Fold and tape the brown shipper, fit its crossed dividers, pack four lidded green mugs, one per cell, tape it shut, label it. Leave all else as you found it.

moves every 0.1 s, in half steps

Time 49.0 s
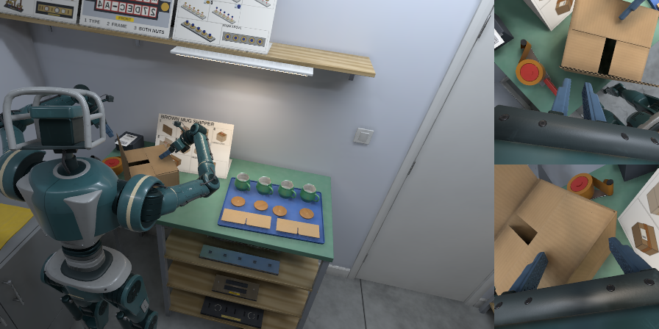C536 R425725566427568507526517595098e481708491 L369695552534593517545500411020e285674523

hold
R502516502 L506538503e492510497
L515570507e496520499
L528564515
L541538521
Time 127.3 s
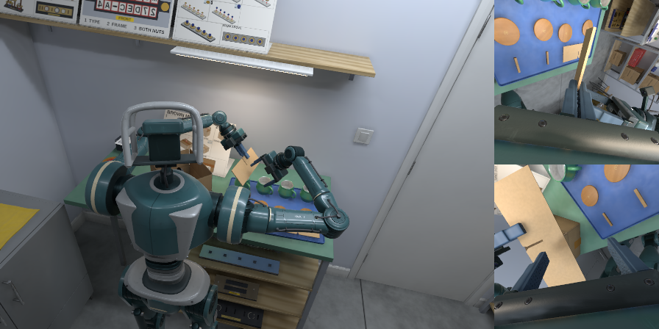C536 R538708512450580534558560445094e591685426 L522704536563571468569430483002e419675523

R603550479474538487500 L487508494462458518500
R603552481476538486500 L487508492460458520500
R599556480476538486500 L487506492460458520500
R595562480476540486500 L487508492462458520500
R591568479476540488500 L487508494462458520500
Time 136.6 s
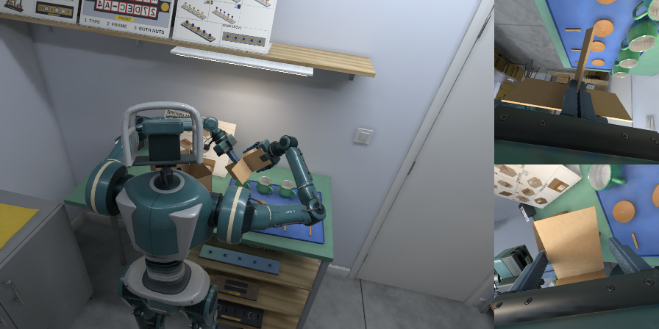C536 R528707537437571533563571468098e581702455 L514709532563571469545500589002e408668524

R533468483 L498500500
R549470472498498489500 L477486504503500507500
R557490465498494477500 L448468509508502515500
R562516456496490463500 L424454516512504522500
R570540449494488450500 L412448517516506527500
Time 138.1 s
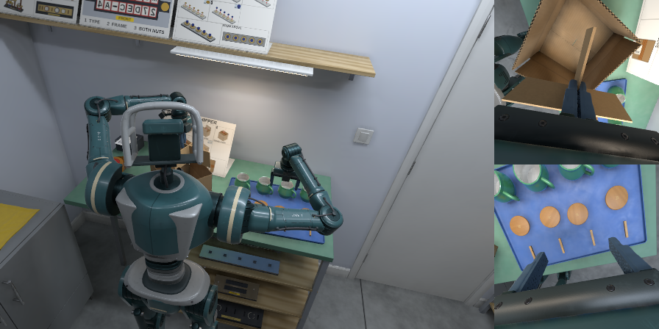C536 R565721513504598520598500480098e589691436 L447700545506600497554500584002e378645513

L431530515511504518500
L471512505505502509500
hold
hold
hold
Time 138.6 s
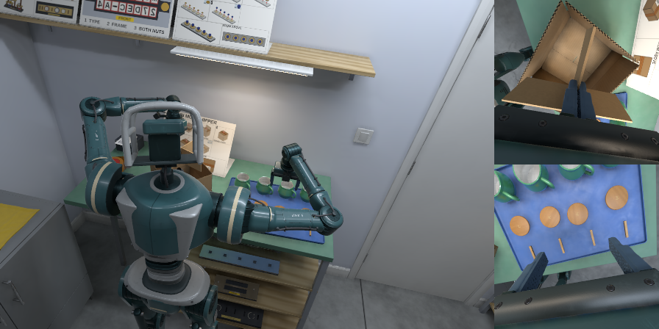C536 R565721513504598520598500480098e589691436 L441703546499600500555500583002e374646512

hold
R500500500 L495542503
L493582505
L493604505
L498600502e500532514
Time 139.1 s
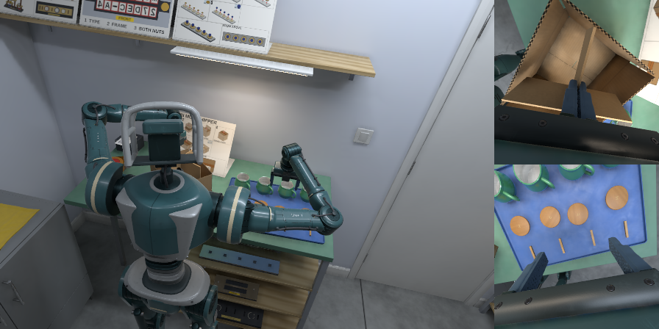C536 R565721513504598520598500480098e589691436 L440719547499600500555501583002e373652514

L500600498
L500600498
L500602500500502500500
L500598500
L500590500502508498500e514538515
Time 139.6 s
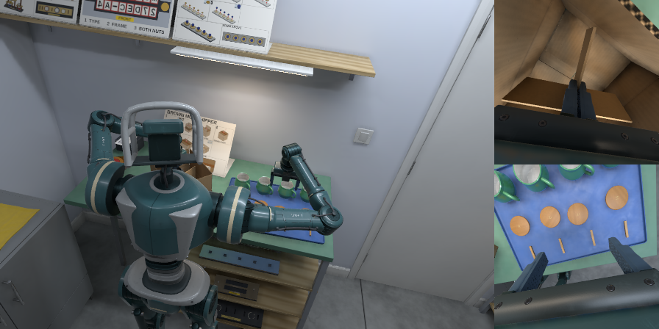C536 R565721513504598520598500480098e589691436 L440746547499600500556501583002e375663519

L502580502502514498500
L505560505500524500500
L507540507500530500500
L507520507500532500500
L507508507502532500500
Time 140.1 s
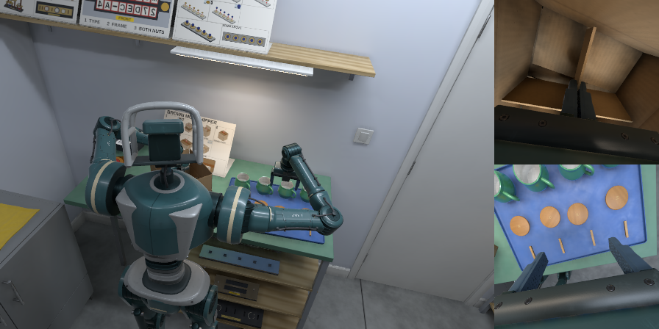C536 R565721513504598520598500480098e589691436 L441758549499600501575500567002e379670522

L507504505500532498500
L507504505500528498500
L504504503
L500506500500500500500
hold
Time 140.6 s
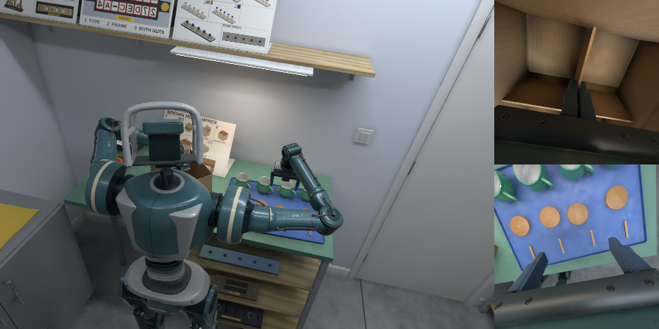C536 R565721513504598520598500480098e589691436 L442759549500600501583500556002e380672522

hold
hold
L500500500500500500520
hold
hold
hold
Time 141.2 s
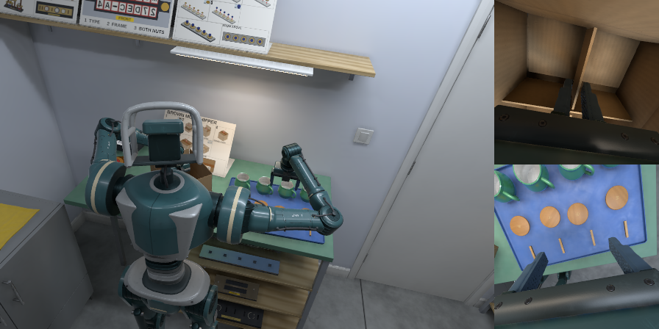C536 R565721513504598520598500480098e589691436 L442759549500600501583499556021e380672522

hold
hold
L500484500e502484498
L500456500
L502432500500500500540
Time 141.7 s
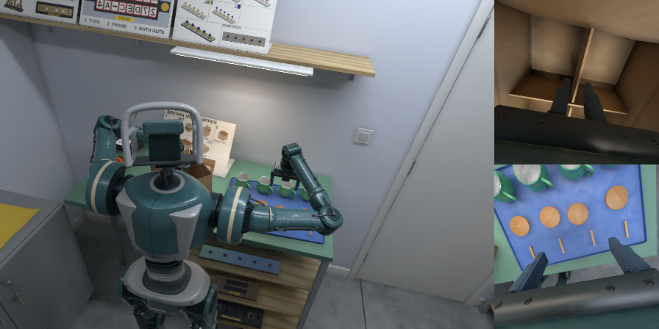C536 R565721513504598520598500480098e589692436 L442753549500600501583499556023e379669521

L500420500500500500540
L500412502500500500540
L500404502500500502540e489452484
L504400499505498505540e503444484
L513398494514494511538e517438485
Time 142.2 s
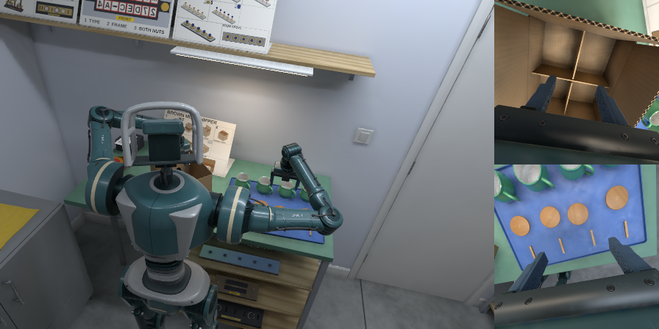C536 R565721513504598520598500480098e589691436 L443728549498600504582499557068e377657518

L527406484519492517500e537436486
L544420471523490520500e559434488
L557434461525490520500e577438487
L566444457525490519500e590442483
L555460465520492514500
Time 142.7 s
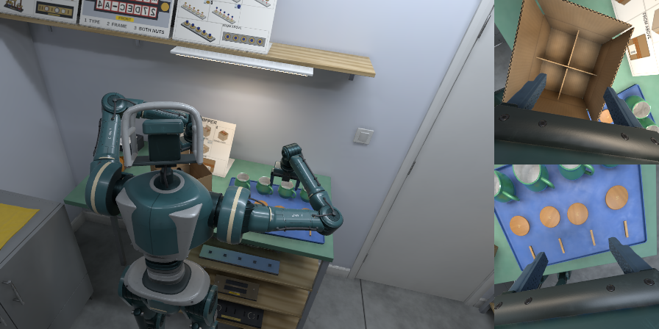C536 R565721513504598520598500480098e589691436 L456709540480595525577500564092e393641514

L527480482509496508500
L505496497
hold
hold
hold
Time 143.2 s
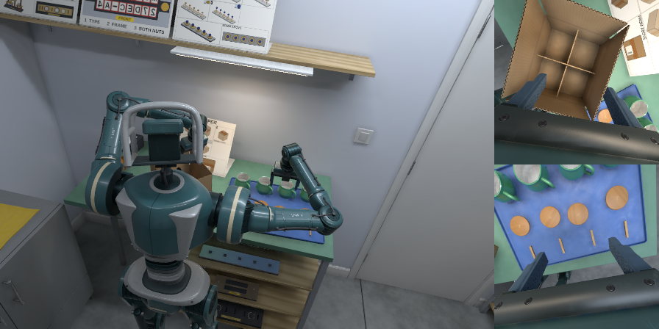C536 R565721513504598520598500480098e589691436 L458708539478594526576500564092e398638513

hold
L502500500
hold
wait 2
B500499500
B500496500
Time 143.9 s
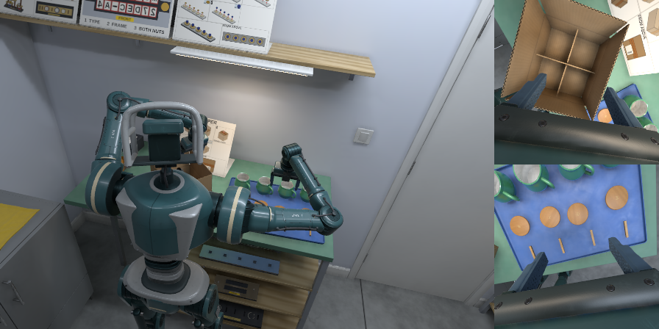C536 R565721513504598520598500480098e589691436 L458708539478594526577500564092e398638513

B500491500
B500485500
B500480500
B500476501
B500473501
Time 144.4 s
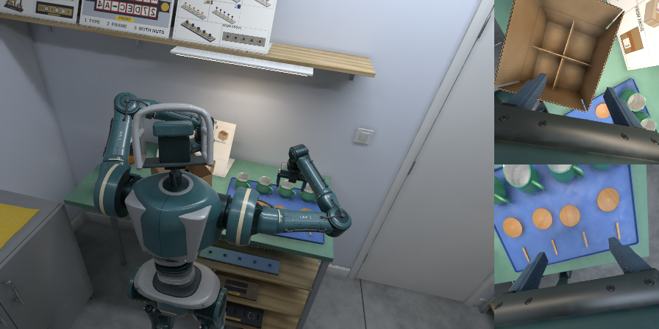C536 R573721511504598520598500480098e597691434 L466708537478594526576500564092e406638511

B500470500
B500467500
B500464501
B501463501
B501462500
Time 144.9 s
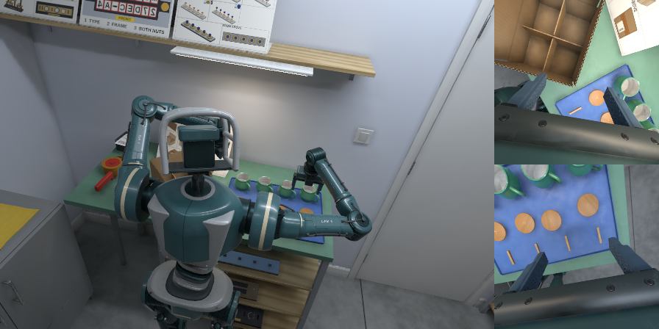C536 R590721508504598521598500480098e615691431 L483708534478594526576500565092e424638507

L500502500 B500462500
B500462501
L500500498 B500464501
B500466500
B500468500
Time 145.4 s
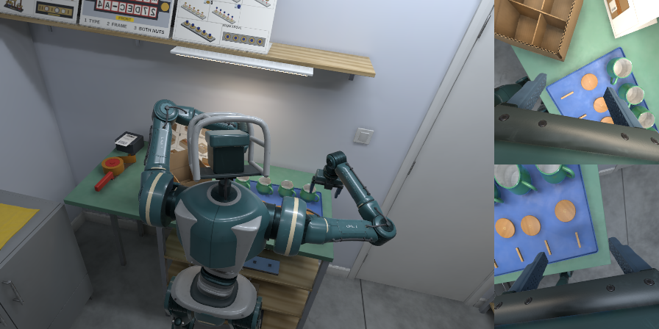C536 R609721504504598520598500480098e634691427 L503708530478594526576500565092e443638504

B500471501
B500475501
B500479500
B500483500
B500487500
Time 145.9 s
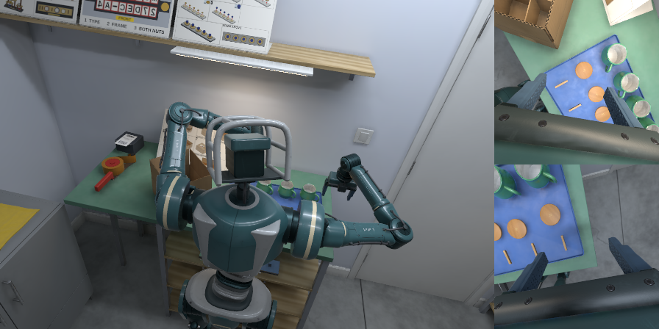C536 R622721502504598521598500480098e647691425 L515708527478594526576500565092e455638501

B500492500
hold
hold
L498546512
L502592525
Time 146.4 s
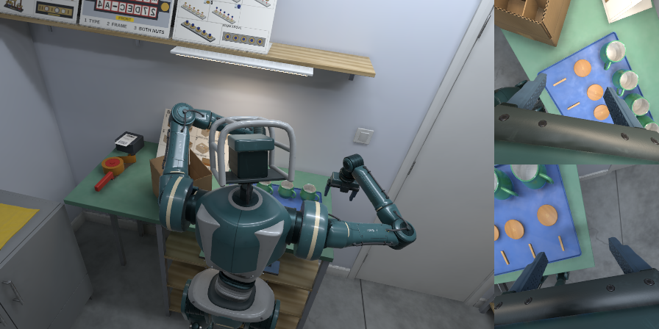C536 R623721501504598521598500480098e648691425 L517711528478594526576500565092e457640502

L503616529
L503614529e524554526
L501612529e527554523
L503610529e527562523
L503612529e525566520
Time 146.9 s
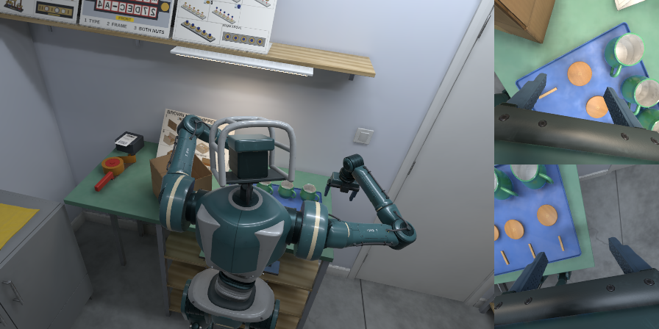C536 R623721501504598521598500480098e648691425 L517741536477594526576501565092e464656509

L502606527
L501566516
L501522506
hold
hold
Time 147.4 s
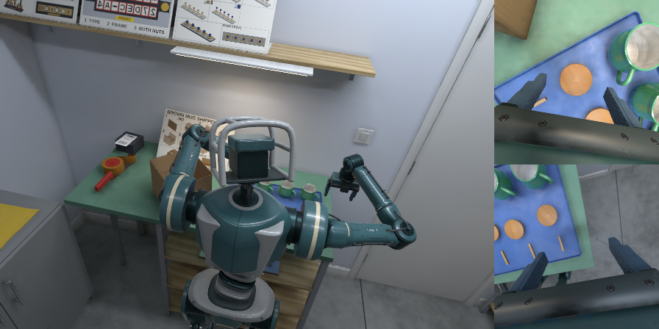C536 R623721501504598521598500480098e649691425 L518756540477594526576500565092e468665511

L500500500
hold
L500514502
L499540504e497542508
L499562506500502500500e499556508
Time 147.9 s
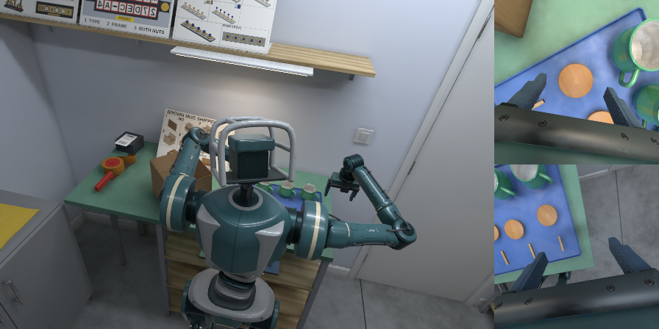C536 R624721501504598521598500480098e649691425 L518761540478594526576500565092e468669512

L499568506
L502558502
L500542500
L500524500e496524501
hold
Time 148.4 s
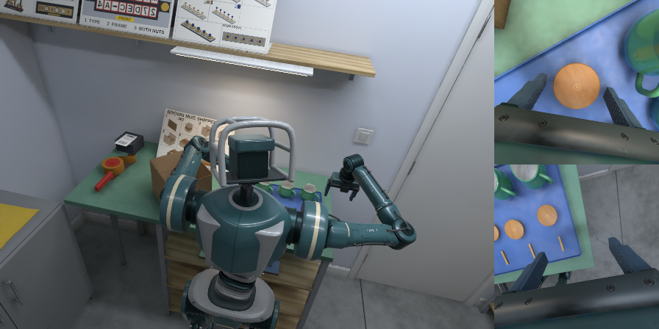C536 R624721501504598521598500480098e648692425 L518773541478594526577500564092e469679513

L500502500
hold
L500500500500500500472
hold
hold
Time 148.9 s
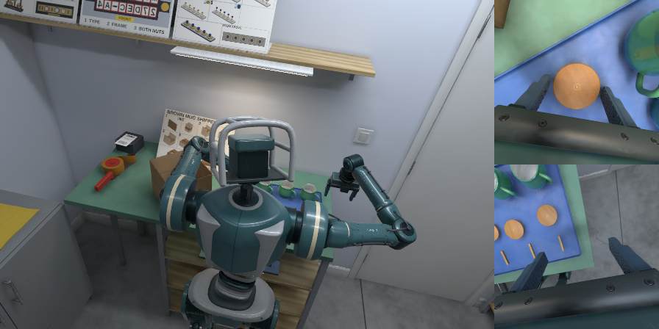C536 R623721501504598520598500480098e649691425 L518773541478594526577500564076e469680513

hold
hold
hold
L499480506502500500492
L502444514504500503500
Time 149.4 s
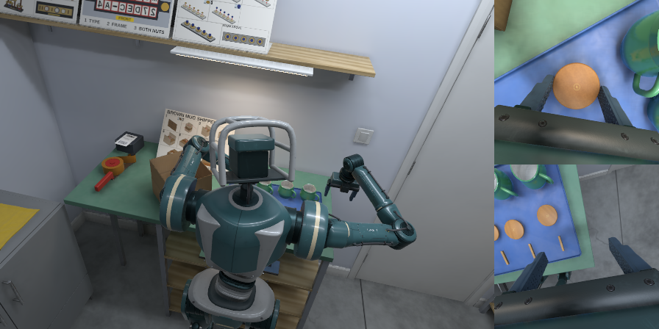C536 R624721501504598520598500480098e648691425 L518770542478594527577500564071e468679513

L504416533505500505500
L507408554507500507500
L507416576511500508500e519462493
L509426591511500508500e532476493
L509448601511500508500e543504495
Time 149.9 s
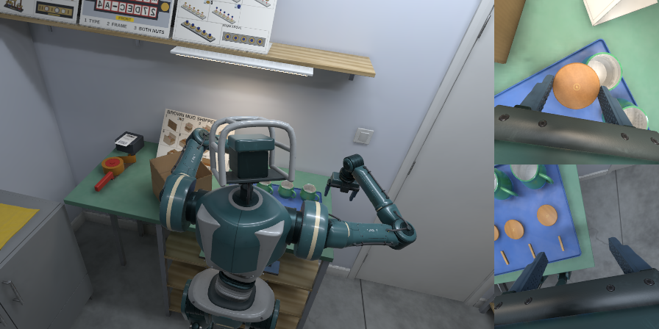C536 R624721501504598521598500480098e649691425 L519748559472590533576500565071e471670512

L511478612513500508500e558530492
L511498591511502508500
L506502548
hold
hold
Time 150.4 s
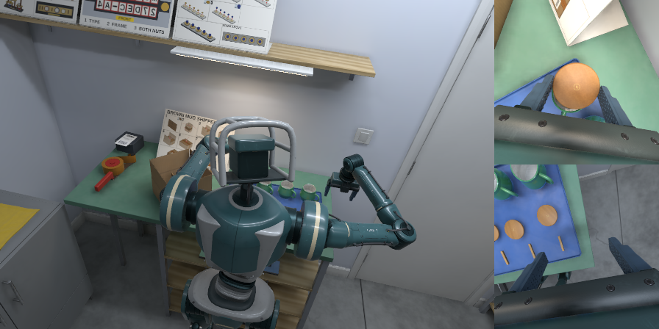C536 R623721501504598521598500480098e649691425 L521747574468587538577500564071e481676510

hold
hold
L504518489
L506534479498500500500
L505538483498500500500
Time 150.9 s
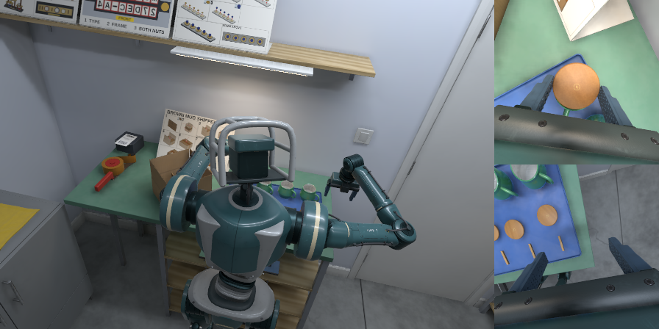C536 R623721501504598521598500480098e649692425 L521752571468587538577500564071e481677510

L505528493
L507516493498500498500
L507508493496500497500
L503504496491500492500
L500506498486500487500
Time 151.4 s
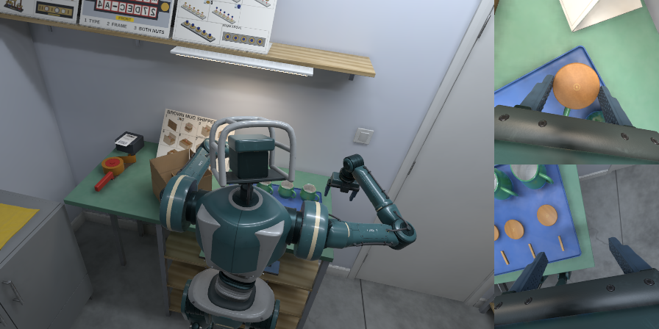C536 R624721501504598521598500480098e648691425 L523755570472590534577500564071e481680510

L498508502484500485500
L498508502484500487500
L498506502
L498504500496500497529
L498504500
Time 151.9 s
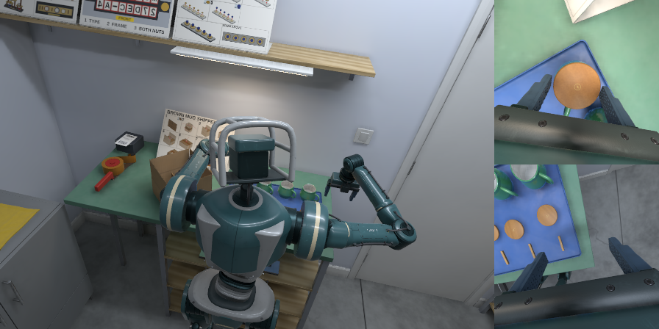C536 R624721501504598521598500480098e649691425 L522756570479594525577500564081e478682511

hold
hold
hold
hold
hold
L500506500503500505500
